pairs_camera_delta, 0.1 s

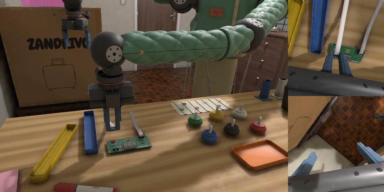R -320 -244 980, -2 91 41, 95 15 -28, 110. L -87 82 567, -2 91 41, 96 -9 25, 16. Camera 1216, 2 -91 -41

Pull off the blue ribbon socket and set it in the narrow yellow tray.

R: position x=+0 y=+0 z=+0 rotation rx=+0.1 ry=+0.0 rz=+0.1 | L: position x=-1 y=-4 z=-2 rotation rx=+0.1 ry=+0.0 rz=+0.0 grip=-16
